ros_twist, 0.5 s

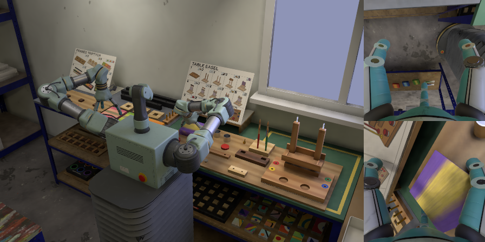R 599 87 59, 67 3 -74, -74 -3 -67, 142, tips 0 -92 141, 80 46 141, -80 46 140. L 243 461 190, 0 0 -100, 48 -88 0, 142, tips 0 82 147, 71 -41 147, -71 -41 147. Base. Camera -944 -886 1131, 71 50 -50, 56 -83 -3

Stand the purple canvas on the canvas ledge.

right_twist: {linear: {x: 0.000, y: 0.000, z: -0.001}, angular: {x: 0.00, y: 0.00, z: 0.00}}
right_gripper: {position: 0.142}
right_thumb: {thumb_x: 0.000, thumb_y: 0.008, thumb_z: 0.006}
right_index: {index_x: -0.012, index_y: -0.006, index_z: 0.008}
right_middle: {middle_x: 0.008, middle_y: -0.005, middle_z: 0.005}
left_twist: {linear: {x: 0.000, y: 0.000, z: 0.000}, angular: {x: 0.00, y: 0.00, z: 0.00}}
left_gripper: {position: 0.142}
left_thumb: {thumb_x: 0.000, thumb_y: 0.000, thumb_z: 0.000}
left_index: {index_x: 0.000, index_y: 0.000, index_z: 0.000}
left_middle: {middle_x: 0.000, middle_y: 0.000, middle_z: 0.000}
cmd_vel: {linear: {x: 0.000, y: 0.000}, angular: {z: 0.000}}
